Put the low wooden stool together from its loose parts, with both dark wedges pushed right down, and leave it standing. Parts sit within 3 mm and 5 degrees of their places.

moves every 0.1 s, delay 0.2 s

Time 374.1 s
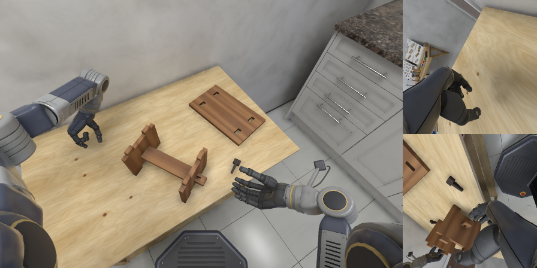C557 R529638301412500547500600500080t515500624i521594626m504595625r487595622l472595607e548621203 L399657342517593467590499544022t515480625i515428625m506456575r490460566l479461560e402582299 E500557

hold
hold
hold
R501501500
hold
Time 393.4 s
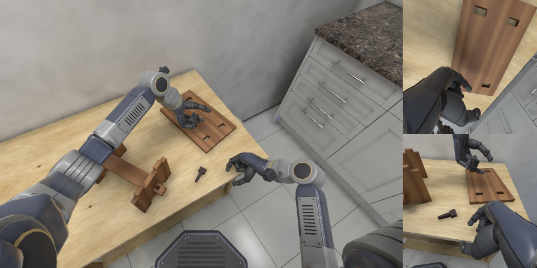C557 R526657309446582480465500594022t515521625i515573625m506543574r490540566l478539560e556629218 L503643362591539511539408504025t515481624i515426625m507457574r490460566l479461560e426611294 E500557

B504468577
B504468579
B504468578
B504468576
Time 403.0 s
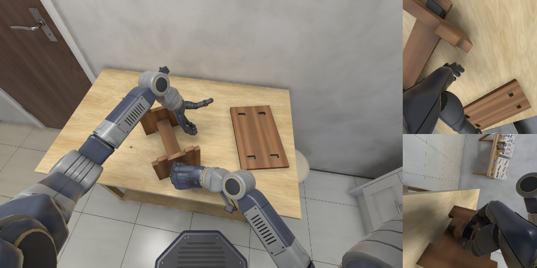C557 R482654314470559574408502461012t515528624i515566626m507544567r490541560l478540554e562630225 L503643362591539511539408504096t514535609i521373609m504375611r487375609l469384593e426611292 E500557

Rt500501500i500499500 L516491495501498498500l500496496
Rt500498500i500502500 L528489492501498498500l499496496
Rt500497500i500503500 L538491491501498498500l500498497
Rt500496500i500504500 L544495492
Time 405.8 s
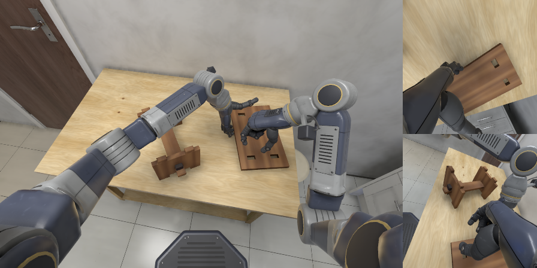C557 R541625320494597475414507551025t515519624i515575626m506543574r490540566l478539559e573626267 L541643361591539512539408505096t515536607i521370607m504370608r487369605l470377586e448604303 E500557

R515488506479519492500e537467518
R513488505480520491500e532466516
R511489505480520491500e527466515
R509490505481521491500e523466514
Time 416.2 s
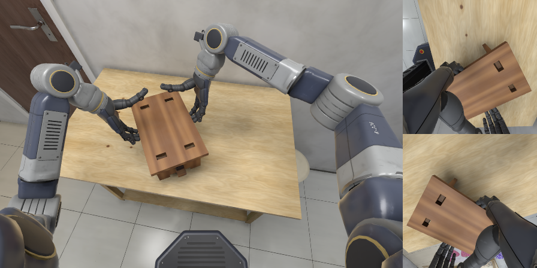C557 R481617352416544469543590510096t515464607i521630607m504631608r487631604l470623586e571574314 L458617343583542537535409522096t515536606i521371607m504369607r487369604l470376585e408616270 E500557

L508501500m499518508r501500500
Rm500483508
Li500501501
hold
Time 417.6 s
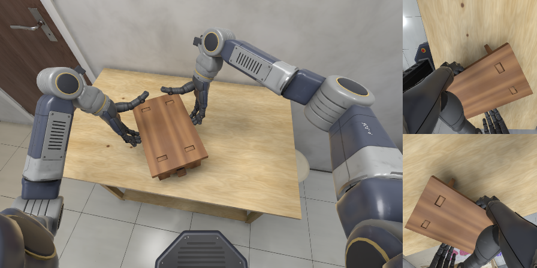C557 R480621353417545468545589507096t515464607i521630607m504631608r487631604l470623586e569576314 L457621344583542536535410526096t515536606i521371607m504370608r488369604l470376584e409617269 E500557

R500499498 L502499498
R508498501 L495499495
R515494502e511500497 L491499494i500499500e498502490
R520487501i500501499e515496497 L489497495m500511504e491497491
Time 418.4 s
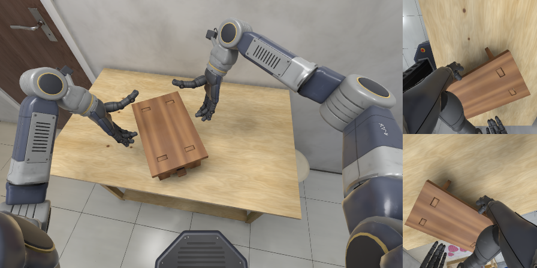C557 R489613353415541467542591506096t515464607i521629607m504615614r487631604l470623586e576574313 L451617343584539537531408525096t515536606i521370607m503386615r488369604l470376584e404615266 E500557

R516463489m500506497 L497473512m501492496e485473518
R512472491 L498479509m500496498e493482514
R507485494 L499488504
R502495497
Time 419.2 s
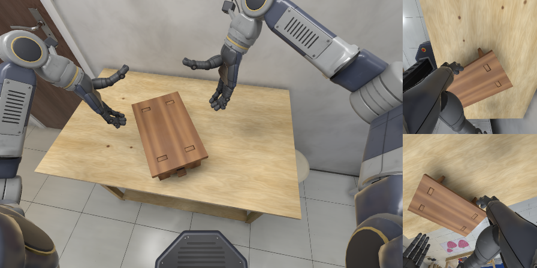C557 R498594347415541467542591505096t515464607i521630607m504631608r487631604l470623586e586565310 L448604350585538537531408525096t515536606i521370607m504369609r488369604l470376584e394600275 E500557

R502500499
L502500499
R502500499
hold
hold
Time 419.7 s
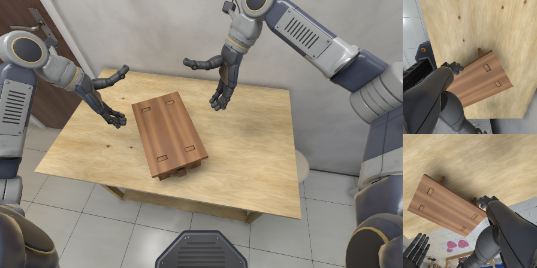C557 R498594347415541467541591505096t515464607i521630607m504631608r487631604l470623586e586565310 L448604350585538537531408525096t515536606i521370607m504369609r488369604l470376584e394600275 E500557

hold
hold
hold
hold
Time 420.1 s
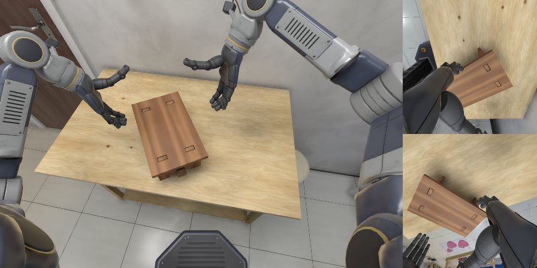C557 R498595347415541467541591505096t515464607i521630607m504631608r487631604l470623586e586566310 L448604350585538537531408525096t515536606i521370607m504369609r488369604l470376584e394600275 E500557

hold
hold
hold
hold
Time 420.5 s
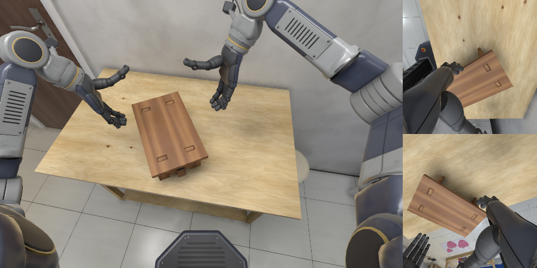C557 R498595347415541467541591505096t515464607i521630607m504631608r487631604l470623586e586566310 L448604350585538537531408525096t515536606i521370607m504369609r488369604l470376584e394600275 E500557

done
